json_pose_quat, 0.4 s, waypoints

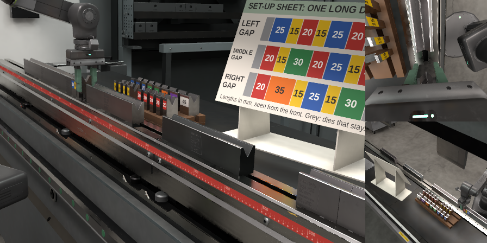R 360 -192 61, 0 0 -100, -90 43 0, 36. Base. Camera -744 -1184 339, 84 48 -25, 50 -86 3
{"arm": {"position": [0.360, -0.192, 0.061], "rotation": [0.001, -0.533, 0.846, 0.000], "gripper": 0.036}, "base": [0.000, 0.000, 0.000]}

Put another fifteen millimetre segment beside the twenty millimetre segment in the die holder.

{"arm": {"position": [0.362, -0.189, 0.052], "gripper": 0.001}}
